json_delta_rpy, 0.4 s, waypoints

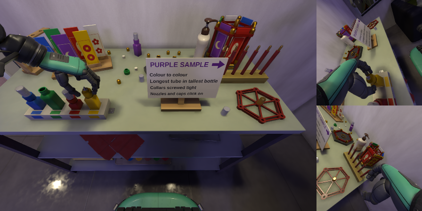R 538 -526 1051, -1 1 -100, 87 49 0, 38, tips 15 20 124, 23 73 125, 6 73 125, -10 40 66, -21 39 60. L 468 242 913, 0 1 -100, -35 93 1, 35, tips 16 -22 124, 24 -72 125, 6 -72 125, -10 -41 62, -22 -40 57. Base. Head 0 40. Camera 170 0 1219, 61 0 -79, 0 -100 0

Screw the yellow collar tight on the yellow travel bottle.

{"right": {"position": {"x": 0.3, "y": -0.2, "z": -0.3}, "grip": 0.40, "thumb": {"thumb_x": 0.0, "thumb_y": -0.4, "thumb_z": -0.4}, "index": {"index_x": 0.0, "index_y": 0.3, "index_z": -0.3}, "middle": {"middle_x": -0.2, "middle_y": -0.5, "middle_z": -0.1}, "ring": {"ring_x": 0.0, "ring_y": -0.2, "ring_z": 0.0}, "little": {"little_x": 0.3, "little_y": 0.0, "little_z": -0.6}}, "left": {"position": {"x": -0.4, "y": -1.1, "z": 0.3}, "rotation": {"roll": -0.6, "pitch": -0.2, "yaw": 46.6}, "thumb": {"thumb_x": 0.1, "thumb_y": 0.2, "thumb_z": 0.0}, "index": {"index_x": 0.0, "index_y": 0.3, "index_z": 0.0}, "middle": {"middle_x": 0.2, "middle_y": -0.1, "middle_z": 0.0}, "ring": {"ring_x": 0.0, "ring_y": -0.3, "ring_z": 3.0}, "little": {"little_x": 0.1, "little_y": -0.1, "little_z": 1.4}}}
